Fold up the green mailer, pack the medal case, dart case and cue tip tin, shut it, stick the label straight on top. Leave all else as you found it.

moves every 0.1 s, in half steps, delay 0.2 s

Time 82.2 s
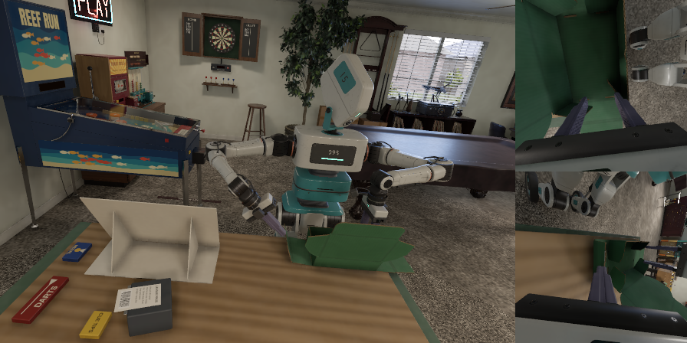C522 R540659486571571501570430488000e462605553 L621662486501600502498498600064e690589513

R502462500497498526500 L500460498
R512472500496496534500 L502452498
R514480498495496536500 L502452500
R514482498495496536500 L500470500
R512482500496496534500 L500490500
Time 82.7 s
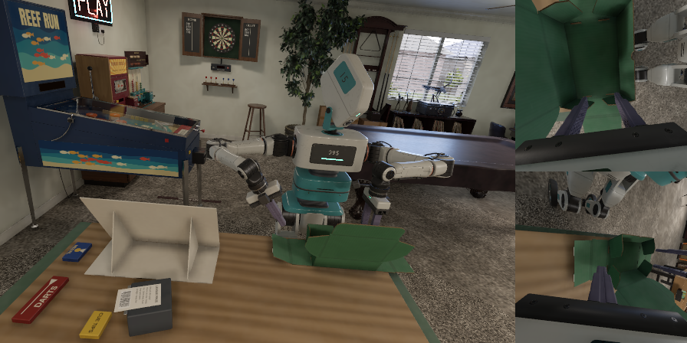C522 R539648486555584500583445491000e463601551 L620652485500600500497500600064e690586514

R508490499497498522500
Re508488489
hold
hold
hold
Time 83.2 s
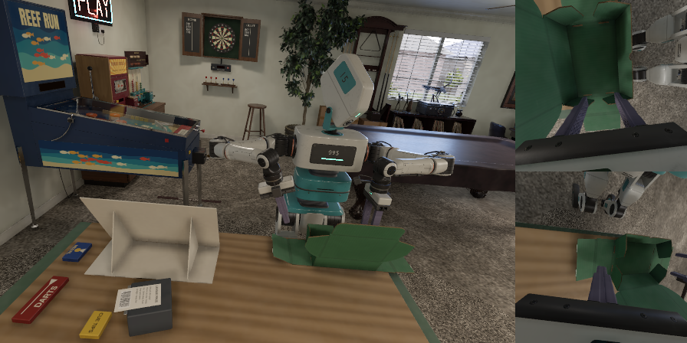C522 R541646485537593499593463494000e467596542 L620649485500600500497500600064e690584514

hold
hold
R500500502
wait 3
R512500498509518505540 L484524500496488518466
R525502493521538511540 L470546500489476535500
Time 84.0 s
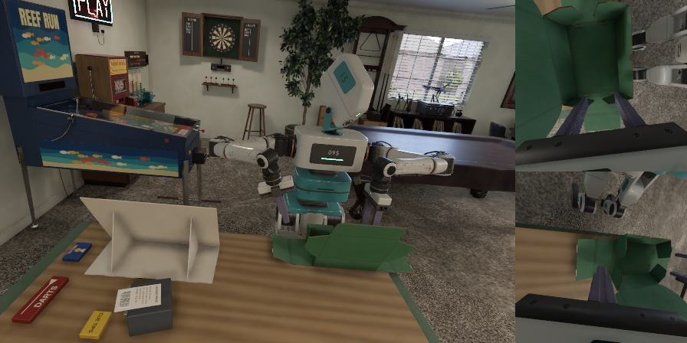C522 R541646486538593499592462494000e467596542 L620649485500600500497500600064e690584514

R531502492524546513540 L468554498488472541500
R527504492522546513540 L466554497490474543500
R525504493520546515540 L460560499492474543500
R527502492518548515540 L458564496494476542500e538558531
R529502492518548515540 L466558496496484530500e520544519
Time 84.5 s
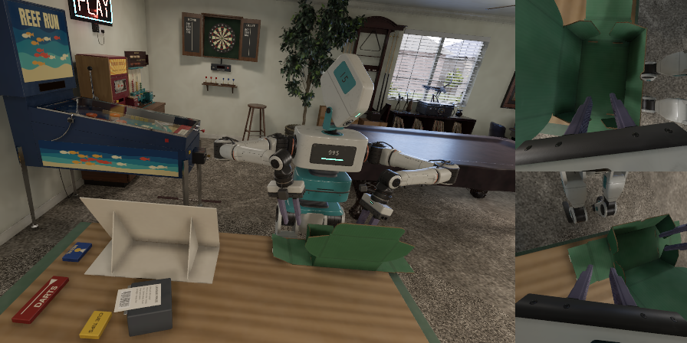C522 R547646484528596504586476455050e473594533 L612662485469595489475504597032e701594520

R527502492518546517540 L476548497498492518500
R525502493516546516526 L486538498499496508500
R527502494514548516500e543478467 L494530497
R527502494514548518500 L498526500
R529502492512548518500 L500524500
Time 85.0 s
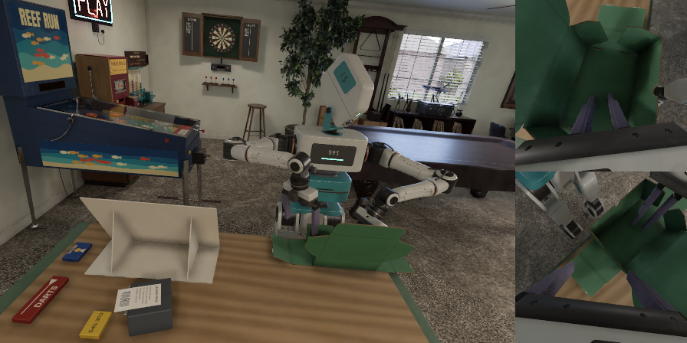C522 R556647482515598511555501417126e486588520 L605676484453587482464500593030e706607524

R530502490510548519500 L502524500
R528502490510548519500
R528502490510548519500
R523502491508544519500
R515502494504526513500
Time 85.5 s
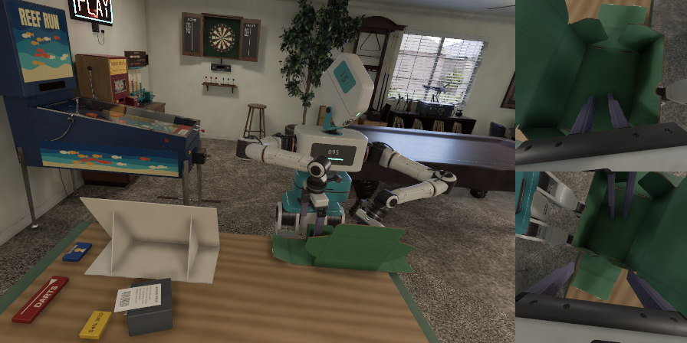C522 R563647480504598517511517402126e500584512 L605676484452586482464500593030e706607524

hold
hold
hold
hold
hold
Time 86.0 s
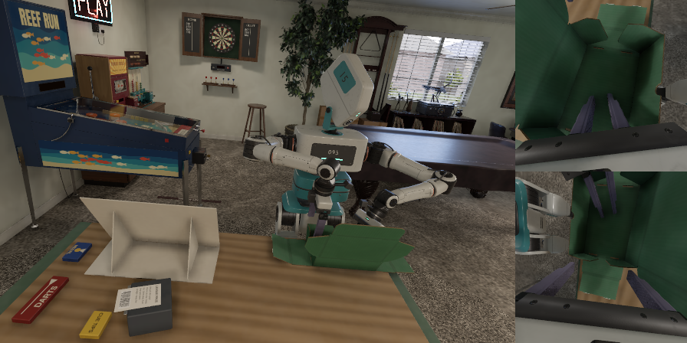C522 R565647479500598519498519402126e505583510 L605676484452586482464500593030e706607524

R499502496
R499502494
hold
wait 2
R500530498
R501554496
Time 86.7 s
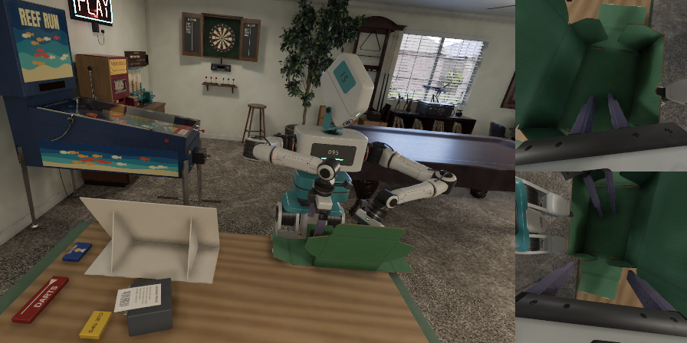C522 R565647479500598519499519402126e505583510 L605676484452586482464500593030e706607524

R499546496
R498524498
R501510506
R502504516
R499502520
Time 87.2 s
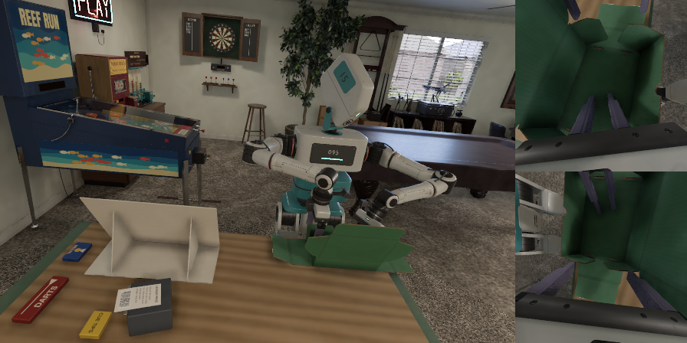C522 R565656479500598519499519402126e504588510 L605676484452586482464500593030e706607524

R500502516
R499508510492502499500
R499514504480500499500e474488515
R500516500476500501500
R502514498480500501500
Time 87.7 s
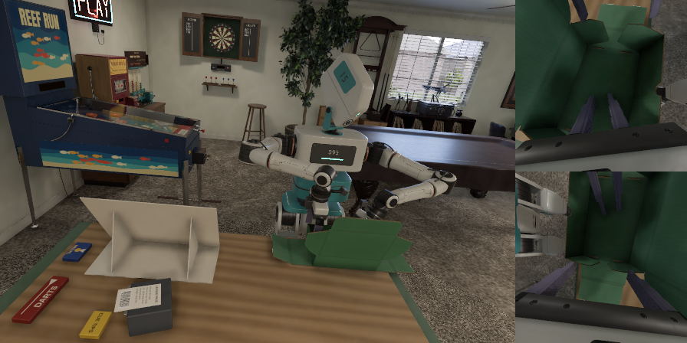C522 R565657483501599513498513401126e501587511 L605676484452586482464500593030e706607524

R501510496488500498500
R499506496496500499500
hold
hold
hold
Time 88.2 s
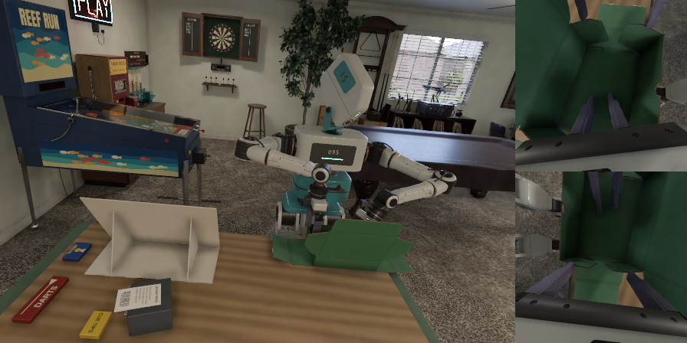C522 R565659483500600500498500400126e497586514 L605676484452586482464500593030e706607524

R498510498500500500460
R498514498500500500460
R500518498502500500460
R500522498502500500460
R498520498500500500463
R498518498
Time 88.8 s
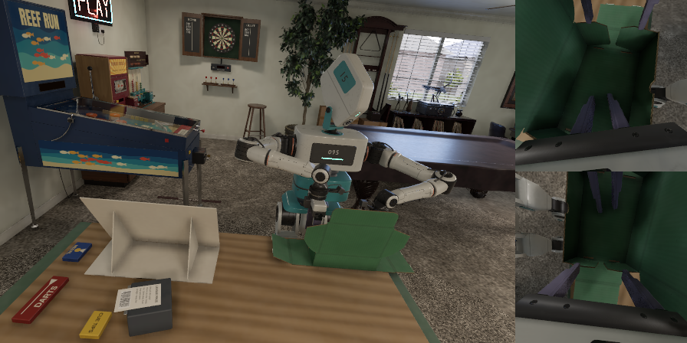C522 R565660483501600500498500400090e497586514 L605676484452586482464500593030e706607524

R498514498
hold
hold
L516476502500502498470
L534428504498506500500
R498512498502500502500 L550396507491514505500
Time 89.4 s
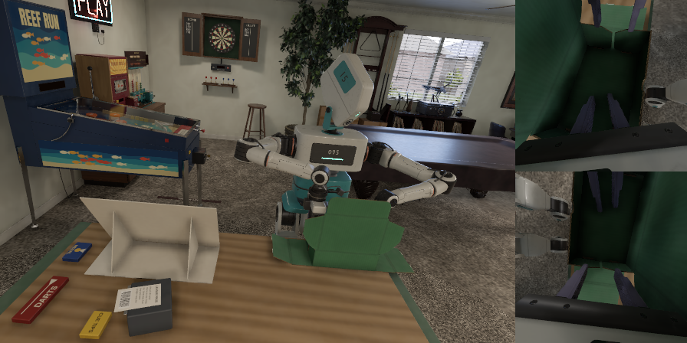C522 R565661483501600499498499400063e496587514 L605676484453586482464500593030e707606525

L565402513491520505500
L579418515489524507500
L591434514487528510500
L603460514484532512500
L610486511484534514500
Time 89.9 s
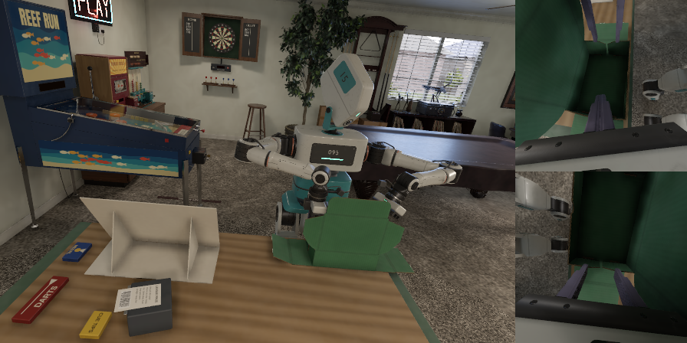C522 R565661483500600500498500400063e497587514 L620654487447583482477506597000e720600539

L610516509484532514500
L608538504484532514500
L601554501484532516500
L591568498482530516500
L582578493480530517500
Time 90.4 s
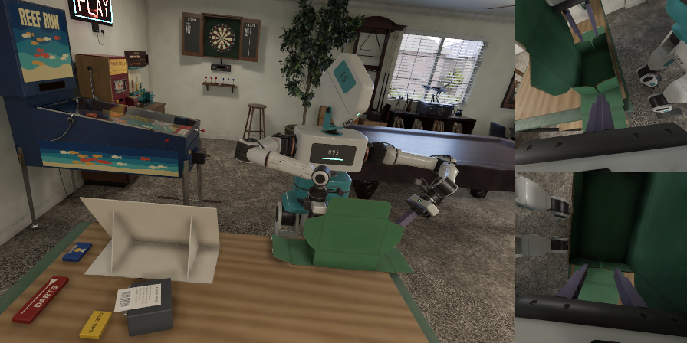C522 R565661483500600500498500400063e497587514 L649652489432572487504521598000e730601564

L574584490479532519500
L558582486479532521500e481536443
L545580482479530521500
L530558484484522516500
L513530494
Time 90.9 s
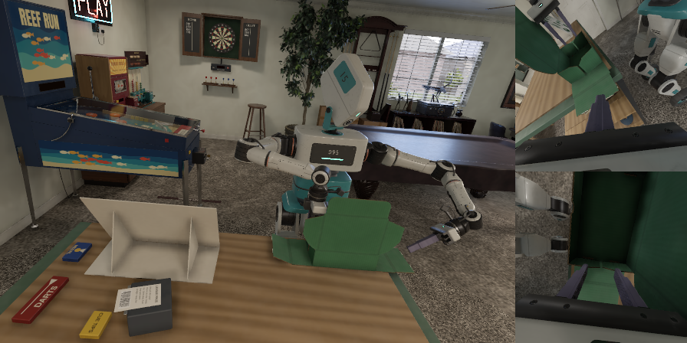C522 R565661483500600500498500400063e497587514 L671673488417556497525541588000e729608560

hold
L500502498498500498500
hold
hold
L466526497501500504500
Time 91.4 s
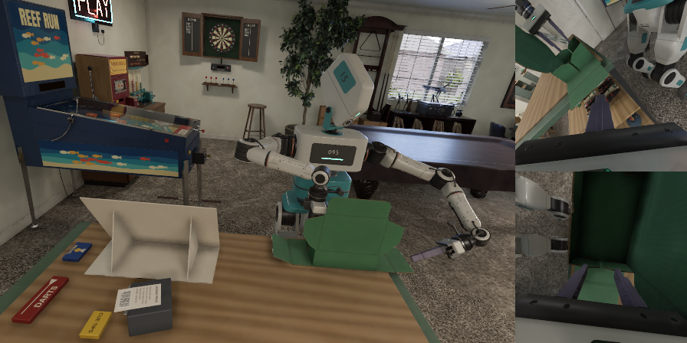C522 R565661483500600500498500400063e497587514 L675680486413550501530550581000e725614552

L434548497501500510500
L426548498500500512500
L438536498501500510500
L452522498497502504500
L466506497496502501500
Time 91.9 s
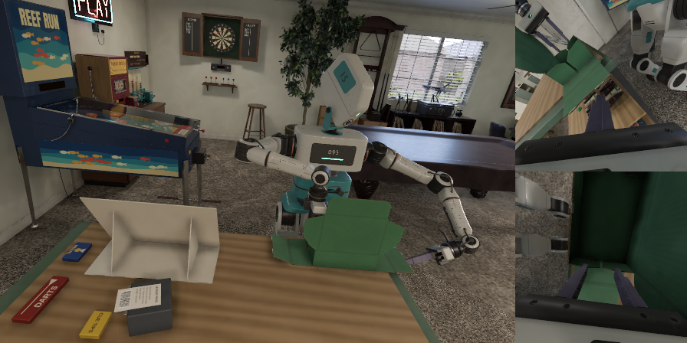C522 R565661483500600500498500400063e497587514 L664688486410544502527551581000e722620549

L480488499496500499500
L490476499496500499500
L496464497496502499500
L496458497496502499500
L494454497494504501500
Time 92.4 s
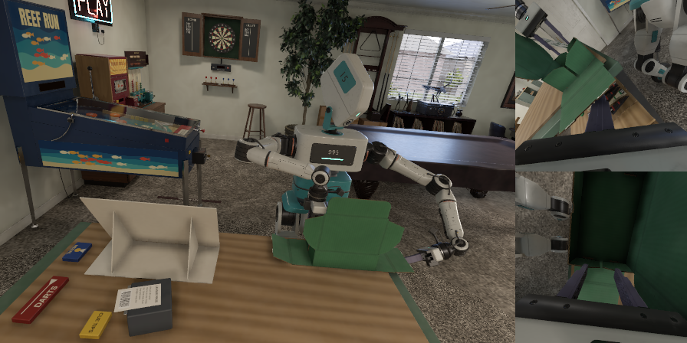C522 R565661483500600500498500400063e497587514 L656687486409542501527554580000e722621549

L492452499492504501500e511474508
L488454496490506499500
L486458496484508496500
L484462496477512491500
L484466496472516484500
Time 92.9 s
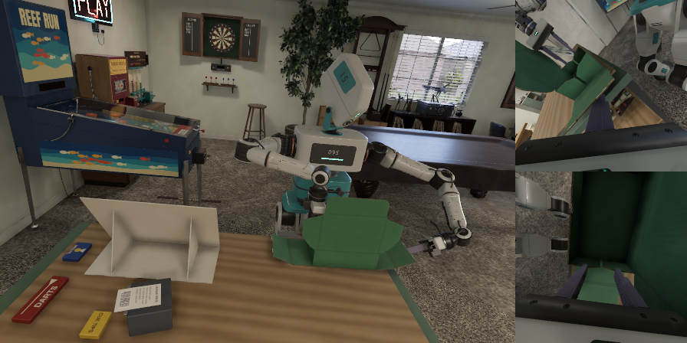C522 R565661483500600500498500400064e497587514 L654675485410543502530560574000e725614552

L481468493466520481500
L477468493462524481500
L473470492462526479500
L469472494464528479500
L469476494466528479500
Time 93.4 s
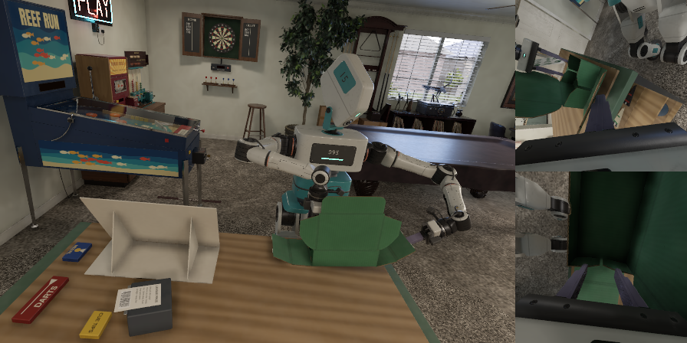C522 R565661483500600500498500400065e497587514 L649665484417556502550572549000e726609553

L473480494470526482500
L482488496483516490500
L492498497494506497500
hold
hold
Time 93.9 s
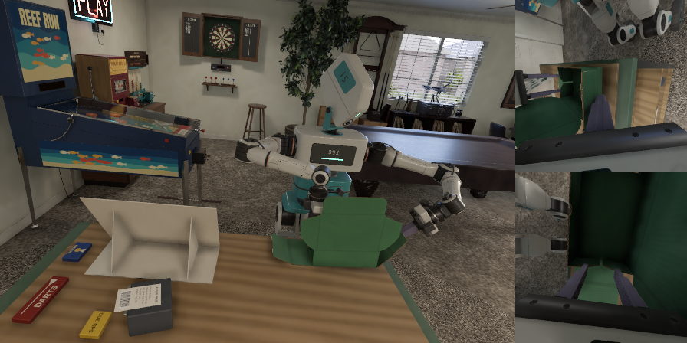C522 R566661483501600499498499400063e497587514 L643659483428570502569571515000e725606549

L508504497488512498540
L519508496478522499540
L510508497484516500540
L494506497496504503540
L478502499499500506540
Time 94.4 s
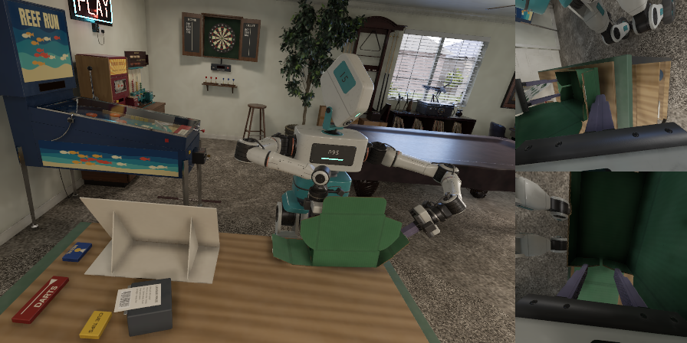C522 R565661483500600499498499400063e497587514 L645660483429570502570571502000e725607549

L468500500501500508536
L458498498501500508500e494502487
L452498500501500508500e492504485
L446498499500500502500e489502478
L445502501499500492500
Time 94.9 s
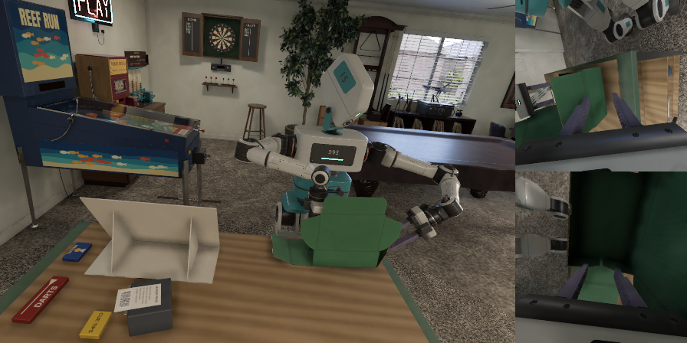C522 R566661483501600499498499400063e497587514 L639660483425566501566575499055e724608548

L452502500499500476500
L458504500501502462500
L466504501501502460500
L474506501499500464500
L484504500499500478500
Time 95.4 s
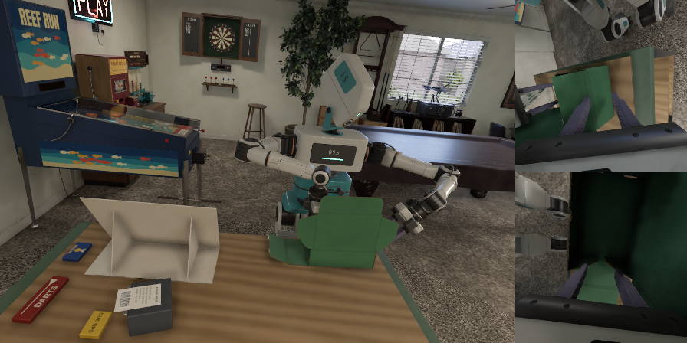C522 R565661483499600500498500400065e497587514 L626660483439579501579561499053e717604536

hold
hold
R500512502 L498498500499500504500
R496512501 L504492501499500508500
R486514500 L508492499501500508500
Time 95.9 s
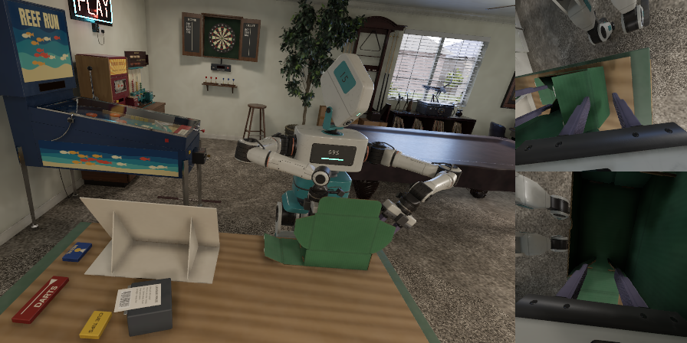C522 R565662483499600500498500400064e497587513 L624660483450587501587550499054e714601532

R476516499 L508494499501500506500
R468518500
R466520499502500502500
R468524500
R474526499
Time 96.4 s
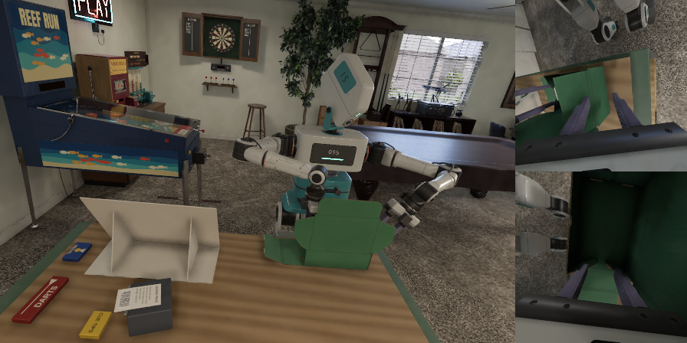C522 R562661483501600499498499400062e494587515 L626658483445584500584555499055e717602535

R480526499
hold
hold
hold
hold
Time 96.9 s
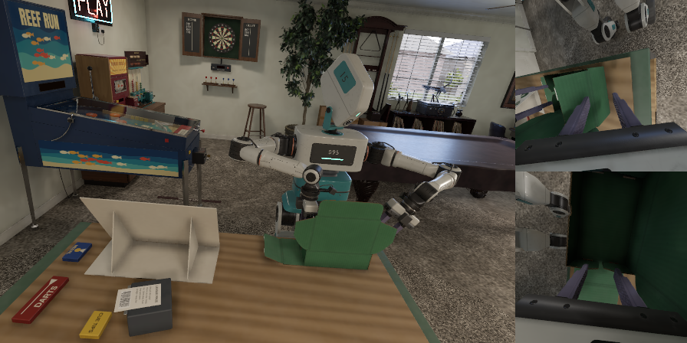C522 R558661483501600499499499400062e491587517 L626658483446584500584554499055e717602535

hold
L497502496
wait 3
R494526499504500503494 L494492497500500502500
L488482498501500504500
L482478498501500504500
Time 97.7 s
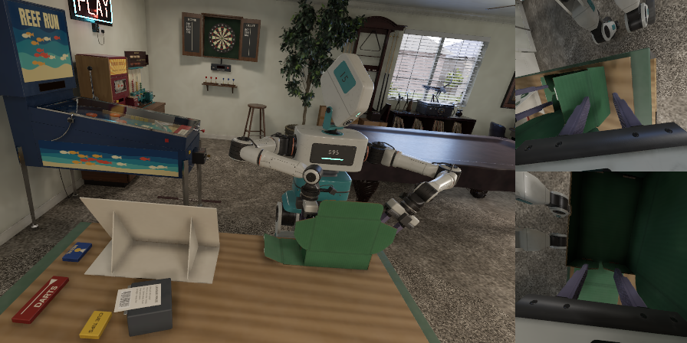C522 R558661483501600499499499400062e491587517 L626658483445584501584555499055e717602535

L478482497499500504500
L472490498499500504500e491494489
L468500498501500504500e490494487
L470510498501500504500
L474520499
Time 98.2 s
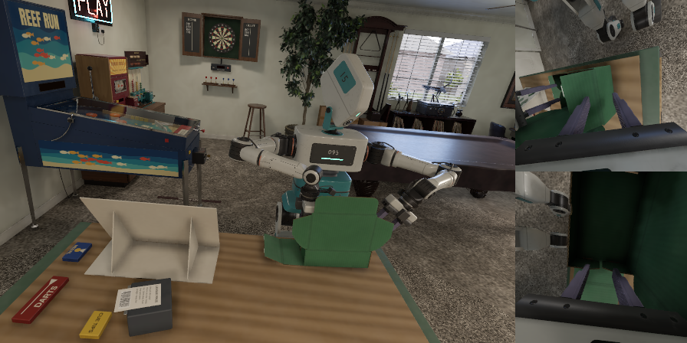C522 R557661483500600499499499400054e491588517 L620654483442582501582558499054e715601532

L482526498500500498500
L486526498499500492500
L488522498500500486500
L490520499500500484500
L494514499502500488500
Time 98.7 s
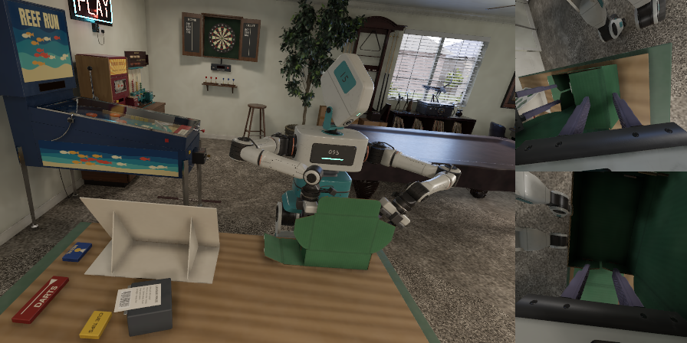C522 R558662483501600499499499400055e491588517 L616658483443582500582557499055e713602530

hold
hold
L498504498500500500500
hold
L500506498501500496485
L500510498500500482500
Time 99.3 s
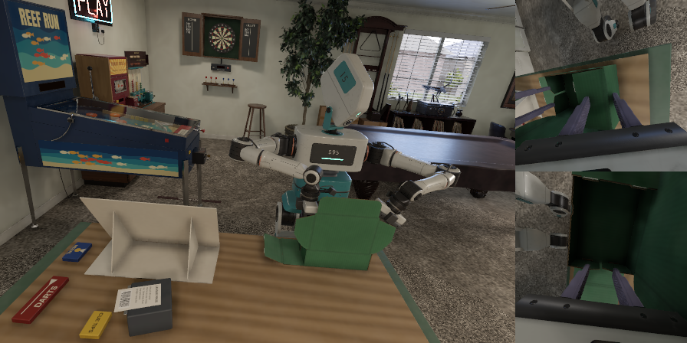C522 R558662483501600499499499400054e491588517 L615660483450586500586550499055e709601527

L501516496501500466500
L503526496500500456500
L503534496500500456500
L503546496500500458500
L500546498501500462500
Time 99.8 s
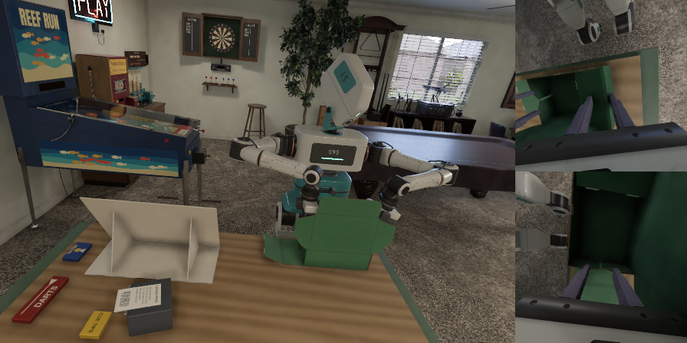C522 R558662483501600499499499400055e491588517 L615664483477597500597523499040e697594517

L500538498500500472500
L501532496498500482500
L503520496499500490500
hold
L500504498
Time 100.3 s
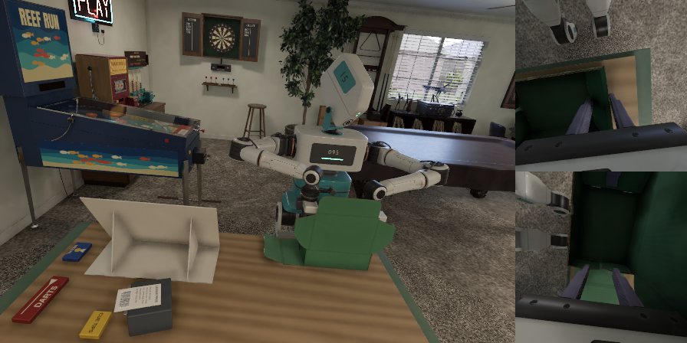C522 R558662483501600500499500400055e491588517 L615672483500600500600500499040e685594510

hold
L500504498500500500460
L502504498
L506504499
L512502498
L516502498
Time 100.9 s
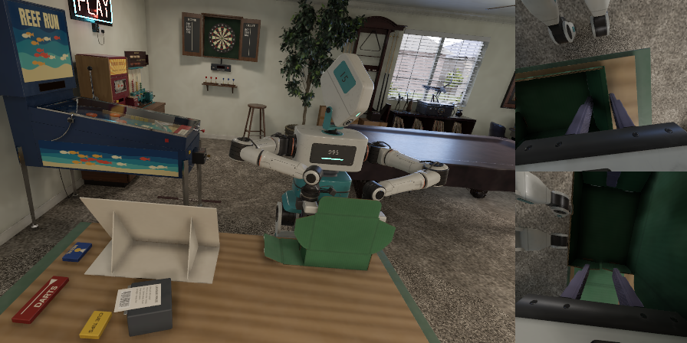C522 R558662483501600500499500400055e491588517 L616673483500600499600500499040e685594510

L516504498e511494506
L516510498
L512512498
L508516497
L502518498
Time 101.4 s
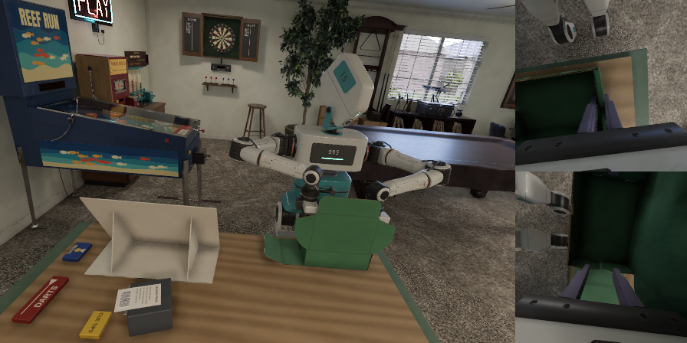C522 R558662483501600500499500400055e491588517 L618672483497600499600503499013e688593512

hold
hold
R502496502502500500460
R509470511502500500460
R531442526498502500460
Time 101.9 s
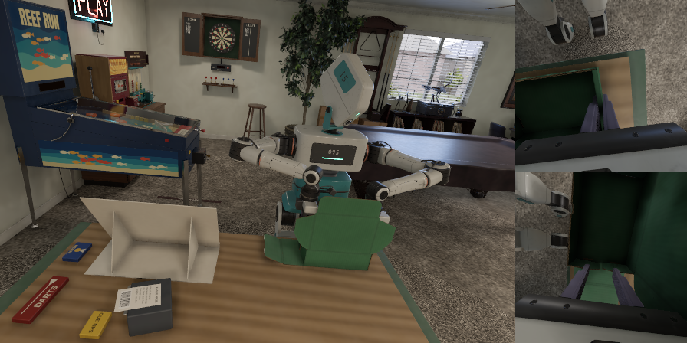C522 R558661483501600500499500400055e491588517 L619673483500600499600500499009e688593511

R551430541496506497500 L502518498502500500500
R566436551495514491500e518460498
R576450552492524483465e514464502
R575472546487536476500
R572490536484542472500
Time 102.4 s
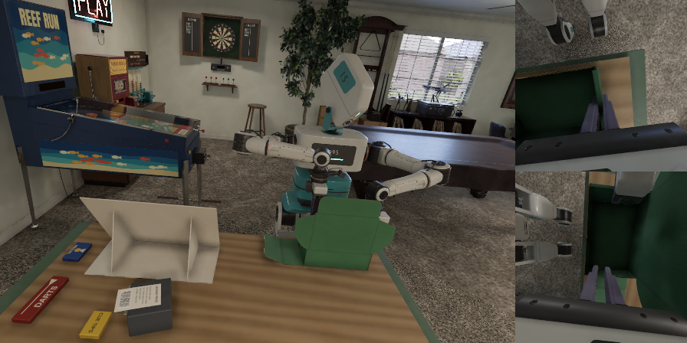C522 R570646493505600496491496401016e494580517 L619673483500600499600500499009e688593511

R569506529484544470500
R571514526484544470500
R574520518484544470500
R578524508484544470500
R579524494482542469500
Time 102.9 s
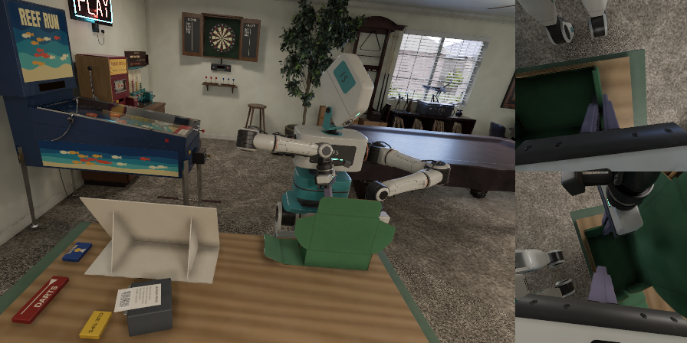C522 R592646503526592471447488416000e500576514 L619673483500600499600500499009e688593511

R583522483482542467500
R585522467482542467500e596534464
R583524455482540467500e598542473
R562524460485528476500
R534526472490516485500
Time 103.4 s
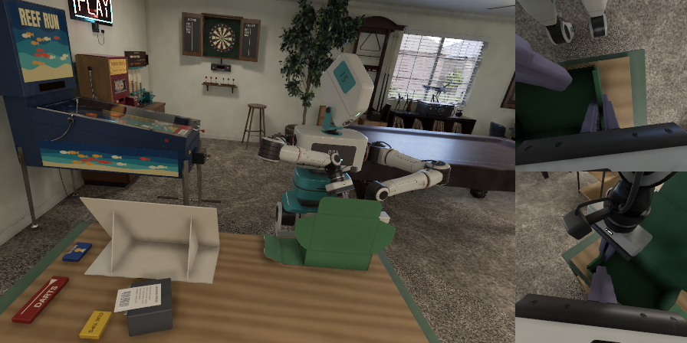C522 R612651499534578447419495441000e519581506 L619673483500600499600500499009e688593511

R514526484
R503524492
R501514496500502500500
hold
R499506496502500500500
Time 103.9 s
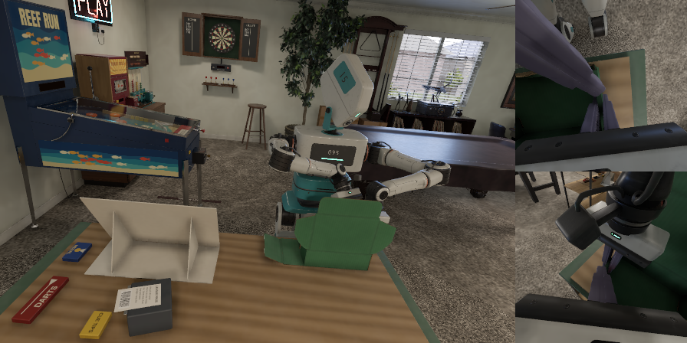C522 R619657494535570438413500451000e531590504 L619673483500600499600500499009e688593511

hold
hold
R499510496 L502518498502500500504
R499512496 L502520498
R499516496 L502522498
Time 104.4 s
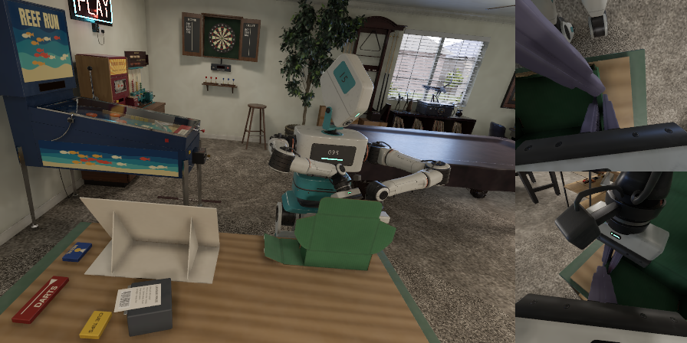C522 R619657494535570438413500451000e531590504 L619673483500600499600500499009e688593511

R499518496 L500526498
R498518498 L500530498502500500504
R496518497 L502536498
R496518497 L502540498502500500504
R496520497 L502544498
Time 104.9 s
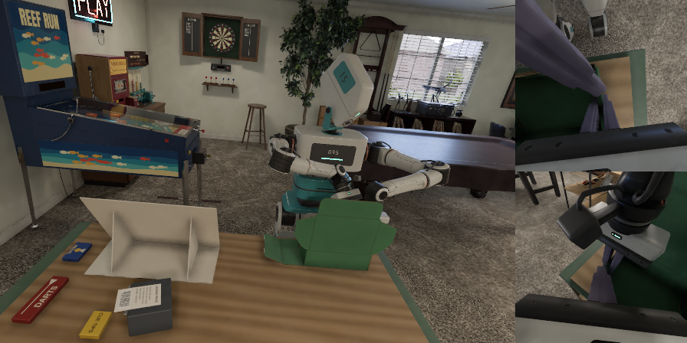C522 R620657494536569437413501451000e531591503 L619673483500600499600500499009e687593511

L502544498
R496520497 L502542500
L502542500
L502540500504500501504
hold
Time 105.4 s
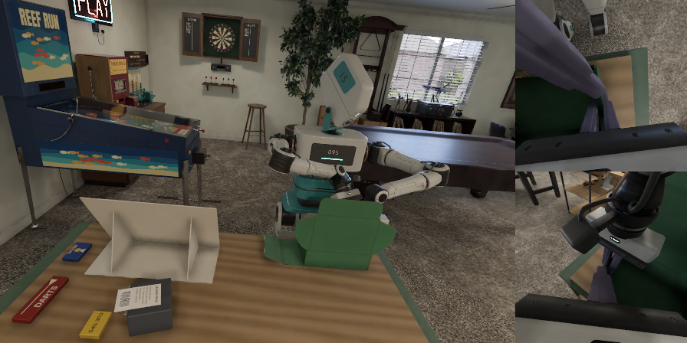C522 R620658494536569437413501451000e531591503 L619676483500600499600500499010e687595511

hold
hold
hold
R496500497 L502518502502500498490
R490482501505496507500e491470505 L502508502
R466466510502480516500 L502506502
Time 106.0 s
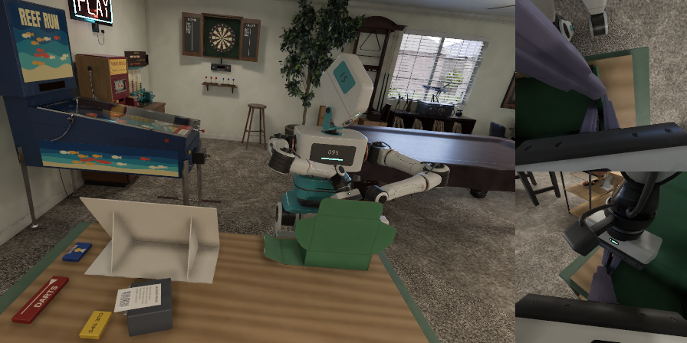C522 R620658494536569437413501451000e531591503 L619677483500600499600500499009e687596511

R443462523501464526500
R428476525502456531500
R427492520502452533500
R427496517500448530500
R428492513498448528500e404466552
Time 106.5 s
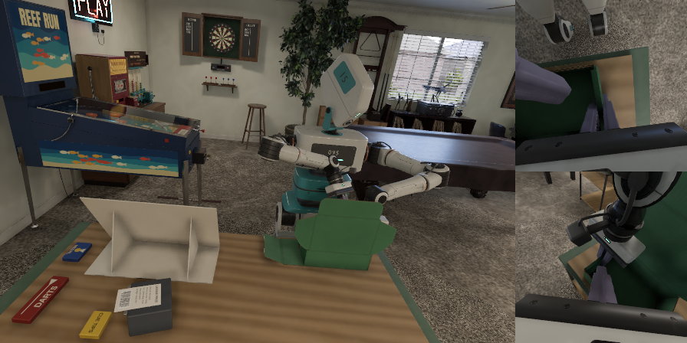C522 R609651498537576447427487432000e516579508 L619677483500600499600500499009e687595511

R428490509497448526500e409470559
R431488505497446524500
R432488499497444522500
R430488495495444520500
R429488490492444517500
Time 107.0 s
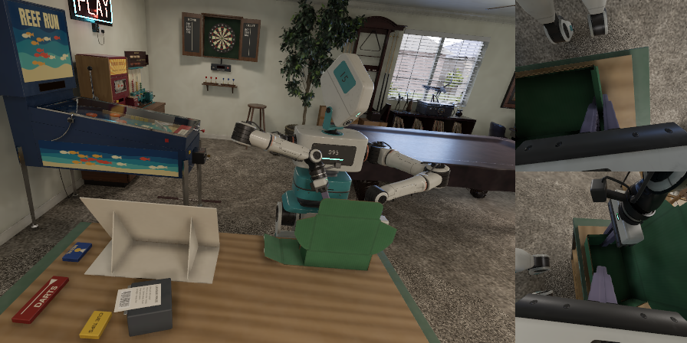C522 R589648501538585463473472408000e490572522 L619677483500600499600500499009e687595511

R429490488490442517500
R427494484490442515500
R426498480490442513500
R422504480489442511500
R420512477487442508500
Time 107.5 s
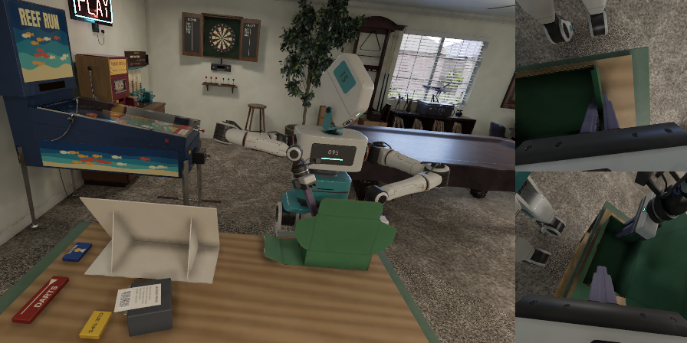C522 R569645499541589478528465411000e471578539 L619677483500600499600500499009e687595511

R419518475487442506500
R415526472485442506500
R411536470483442504500e486520526
R407546469484444502500
R407554469482448500500
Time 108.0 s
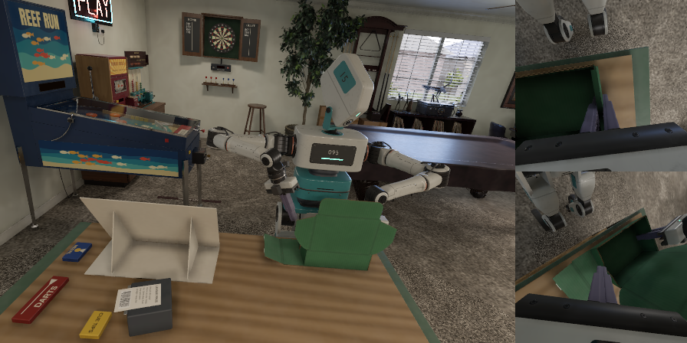C522 R547648492544589491571459443000e463588551 L619677483500600499600500499009e687595511

R407564473484452500500
R406572479486462500500
R415572487490474501500
R448546493
R484516496498496502500
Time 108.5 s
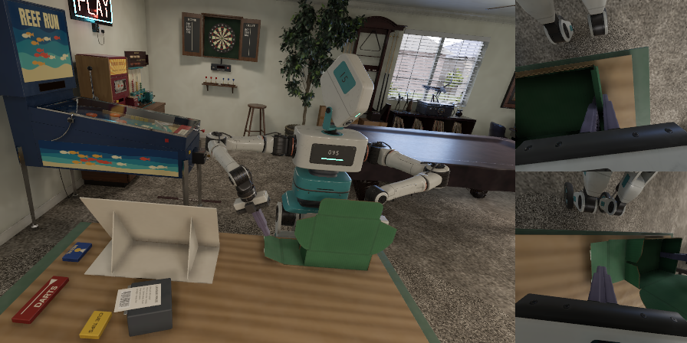C522 R519666485548588499587452489000e461596555 L619677483500600499600500499009e687595511

hold
R500500500
R502502500502504500500
R508520503509518493500
R514536504518532486500
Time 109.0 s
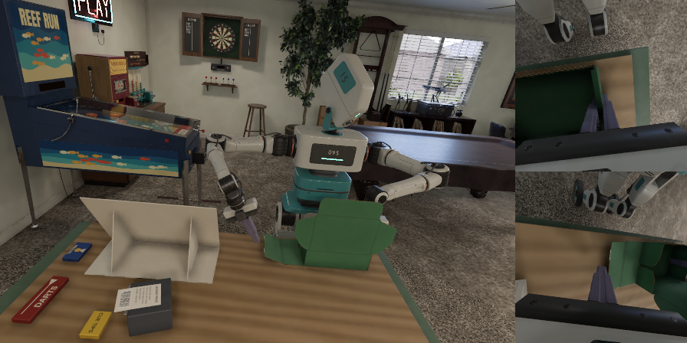C522 R514670484547588500588453493000e461596555 L619677483500600499600500499009e687595511

R516532504518530484500
R520518503512520485500
R522500501508512485500
R522486501506508487500
R526476499506508487500
